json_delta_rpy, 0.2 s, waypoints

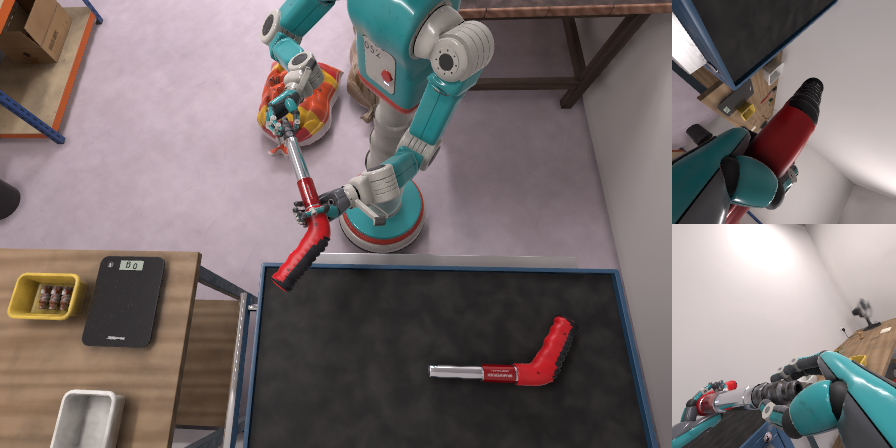R 339 12 1100, 43 90 0, 88 -41 25, 16, tips 10 17 82, 16 41 82, 4 43 83, -6 26 42, -14 25 37. L 434 173 1124, 64 -14 76, -72 23 65, 0, tips 9 -28 78, 11 -36 79, 2 -35 79, -8 -38 80, -20 -38 71. Camera 516 388 1685, -18 -28 -94, -73 68 -6

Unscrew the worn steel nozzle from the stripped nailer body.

{"right": {"position": {"x": -1.4, "y": 0.1, "z": -0.2}, "rotation": {"roll": -14.2, "pitch": -27.7, "yaw": 3.5}, "grip": 0.01, "thumb": {"thumb_x": 0.4, "thumb_y": 9.4, "thumb_z": -2.5}, "index": {"index_x": -1.0, "index_y": -5.3, "index_z": -1.8}, "middle": {"middle_x": -0.7, "middle_y": -4.8, "middle_z": -2.5}, "ring": {"ring_x": 0.0, "ring_y": 0.1, "ring_z": -1.0}, "little": {"little_x": 0.0, "little_y": 0.0, "little_z": -2.0}}, "left": {"position": {"x": 0.5, "y": -0.1, "z": 0.3}, "rotation": {"roll": 0.0, "pitch": 0.0, "yaw": -0.5}, "thumb": {"thumb_x": 2.1, "thumb_y": -20.0, "thumb_z": -11.8}, "index": {"index_x": 2.0, "index_y": 11.6, "index_z": -4.6}, "middle": {"middle_x": 0.0, "middle_y": 0.1, "middle_z": 0.0}, "little": {"little_x": 0.6, "little_y": 1.1, "little_z": -0.2}}}
